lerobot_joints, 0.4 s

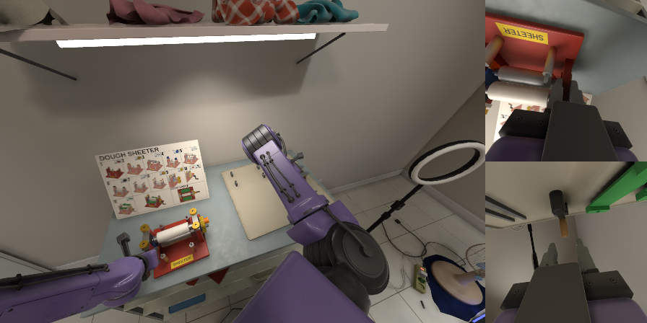R joints 104 15 -37 85 -51 -38 -27, 346 -716 97, -31 -81 -49, 93 -36 0, 38. L joints 122 7 32 118 29 40 112, 484 45 90, 54 -19 -82, 34 94 0, 16. Torso joints 795. Base. Head -42 42. Camera 113 -57 718, 55 -50 -67, -67 -74 0
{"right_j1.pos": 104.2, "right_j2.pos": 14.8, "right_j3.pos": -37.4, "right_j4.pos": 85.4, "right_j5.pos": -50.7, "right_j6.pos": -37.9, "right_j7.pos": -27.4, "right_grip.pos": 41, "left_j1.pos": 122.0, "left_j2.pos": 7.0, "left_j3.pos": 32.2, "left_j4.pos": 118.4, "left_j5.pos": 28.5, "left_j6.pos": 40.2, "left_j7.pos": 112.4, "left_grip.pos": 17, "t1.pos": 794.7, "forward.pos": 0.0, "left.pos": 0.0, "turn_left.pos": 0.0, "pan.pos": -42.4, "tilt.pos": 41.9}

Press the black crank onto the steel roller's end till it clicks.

{"right_j1.pos": 101.0, "right_j2.pos": 15.2, "right_j3.pos": -36.7, "right_j4.pos": 83.0, "right_j5.pos": -50.3, "right_j6.pos": -38.0, "right_j7.pos": -26.3, "right_grip.pos": 41, "left_j1.pos": 122.0, "left_j2.pos": 6.7, "left_j3.pos": 32.2, "left_j4.pos": 118.3, "left_j5.pos": 28.7, "left_j6.pos": 40.4, "left_j7.pos": 112.4, "left_grip.pos": 0, "t1.pos": 794.8, "forward.pos": 0.0, "left.pos": 0.0, "turn_left.pos": 0.0, "pan.pos": -42.3, "tilt.pos": 41.9}
